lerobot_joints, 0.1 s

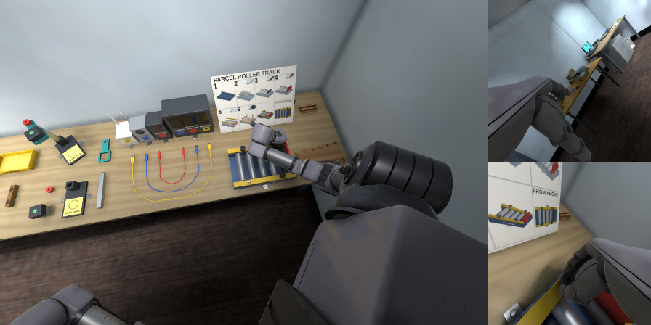R joints -9 22 85 -10 -95 121, 285 -521 78, 1 0 -100, -50 -86 -1, 21, tips 15 27 124, 22 62 125, 5 64 126, -12 43 56, -28 40 51. L joints 20 10 80 -54 -109 76, 436 495 297, -26 37 -89, 11 -91 -41, 96, tips 15 12 123, 26 -105 124, 5 -106 125, -16 -106 122, -40 -102 103. Torso joints 636. Base. Head -60 68. Camera 189 -49 924, 19 -32 -93, -87 -50 0
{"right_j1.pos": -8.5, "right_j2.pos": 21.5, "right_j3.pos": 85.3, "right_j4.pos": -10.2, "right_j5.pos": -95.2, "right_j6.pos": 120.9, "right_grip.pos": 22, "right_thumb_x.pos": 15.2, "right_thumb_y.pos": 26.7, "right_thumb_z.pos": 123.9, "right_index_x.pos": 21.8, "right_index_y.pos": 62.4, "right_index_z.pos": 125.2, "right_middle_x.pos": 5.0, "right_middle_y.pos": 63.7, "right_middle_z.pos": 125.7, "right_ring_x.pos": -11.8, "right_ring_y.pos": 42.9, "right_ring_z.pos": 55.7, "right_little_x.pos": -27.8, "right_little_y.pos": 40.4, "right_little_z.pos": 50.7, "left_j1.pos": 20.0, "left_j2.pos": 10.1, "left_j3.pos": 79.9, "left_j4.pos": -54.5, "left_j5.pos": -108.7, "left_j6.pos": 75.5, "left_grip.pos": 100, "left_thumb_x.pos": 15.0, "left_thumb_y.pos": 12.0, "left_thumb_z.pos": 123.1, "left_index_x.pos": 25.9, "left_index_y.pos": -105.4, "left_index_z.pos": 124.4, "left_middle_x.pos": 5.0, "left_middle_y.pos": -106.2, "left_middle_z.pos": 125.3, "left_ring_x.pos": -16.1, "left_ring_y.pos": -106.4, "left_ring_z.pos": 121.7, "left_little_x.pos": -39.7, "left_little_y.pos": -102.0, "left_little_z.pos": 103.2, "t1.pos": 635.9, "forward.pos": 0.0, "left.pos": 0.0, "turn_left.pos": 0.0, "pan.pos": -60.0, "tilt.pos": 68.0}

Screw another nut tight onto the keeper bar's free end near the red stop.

{"right_j1.pos": -1.0, "right_j2.pos": 22.4, "right_j3.pos": 78.1, "right_j4.pos": -0.9, "right_j5.pos": -106.5, "right_j6.pos": 138.6, "right_grip.pos": 7, "right_thumb_x.pos": 16.0, "right_thumb_y.pos": 35.8, "right_thumb_z.pos": 121.8, "right_index_x.pos": 21.8, "right_index_y.pos": 58.5, "right_index_z.pos": 124.0, "right_middle_x.pos": 5.0, "right_middle_y.pos": 56.5, "right_middle_z.pos": 123.1, "right_ring_x.pos": -11.7, "right_ring_y.pos": 43.0, "right_ring_z.pos": 55.7, "right_little_x.pos": -27.6, "right_little_y.pos": 40.6, "right_little_z.pos": 50.8, "left_j1.pos": 20.0, "left_j2.pos": 10.2, "left_j3.pos": 79.9, "left_j4.pos": -54.4, "left_j5.pos": -108.8, "left_j6.pos": 75.5, "left_grip.pos": 100, "left_thumb_x.pos": 15.0, "left_thumb_y.pos": 11.9, "left_thumb_z.pos": 123.1, "left_index_x.pos": 25.9, "left_index_y.pos": -105.4, "left_index_z.pos": 124.4, "left_middle_x.pos": 5.0, "left_middle_y.pos": -106.2, "left_middle_z.pos": 125.3, "left_ring_x.pos": -16.1, "left_ring_y.pos": -106.4, "left_ring_z.pos": 121.7, "left_little_x.pos": -39.7, "left_little_y.pos": -102.0, "left_little_z.pos": 103.2, "t1.pos": 636.0, "forward.pos": 0.0, "left.pos": 0.1, "turn_left.pos": 0.0, "pan.pos": -60.0, "tilt.pos": 68.0}
